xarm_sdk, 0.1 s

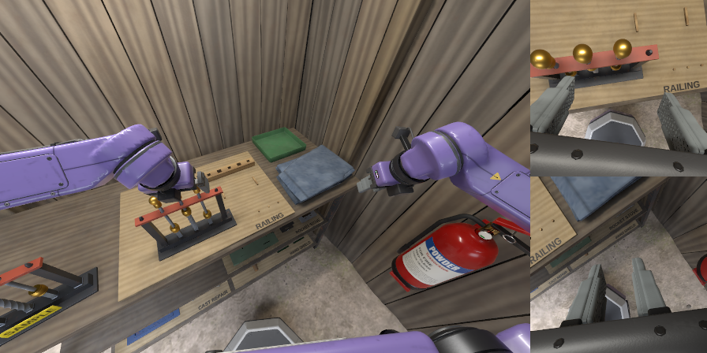R 423 -319 315, 43 0 -90, 0 -100 0, 32. L 439 172 331, 44 4 -90, 10 -99 0, 94. Base. Head -5 46. Camera 130 -7 683, 69 -6 -72, -9 -100 0
right.set_servo_cartesian([422.6, -318.6, 315.2, -179.9, -25.2, -0.3])
right.set_gripper_position(286)
left.set_servo_cartesian([438.7, 172.1, 330.8, 179.9, -26.5, 5.8])
left.set_gripper_position(850)
base.move(0.0, 0.0, 0.0)
head.move(-4.9, 45.9)

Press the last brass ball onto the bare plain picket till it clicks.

finish()
